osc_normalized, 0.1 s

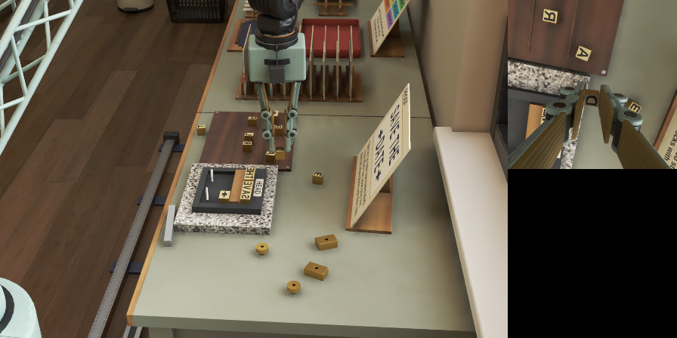R 676 -452 87, 2 -2 -100, 14 -99 2, 20. Base. Camera -830 -664 923, 84 15 -51, 17 -99 -2

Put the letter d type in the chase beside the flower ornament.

[-0.128, 0.099, 0.006, 0.000, -0.001, -0.026, 0.88, 0.000, 0.000, 0.000]
